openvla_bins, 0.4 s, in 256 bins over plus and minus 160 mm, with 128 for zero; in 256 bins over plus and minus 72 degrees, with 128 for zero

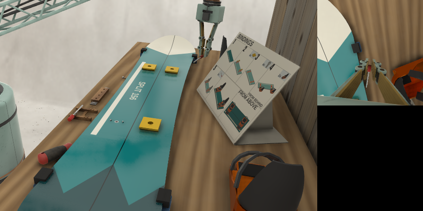R 240 -282 1539, -9 91 41, 86 28 -43, 12. Base. Camera 483, 7 -89 -46

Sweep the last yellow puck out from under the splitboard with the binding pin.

126 142 138 127 128 129 0 128 128 128
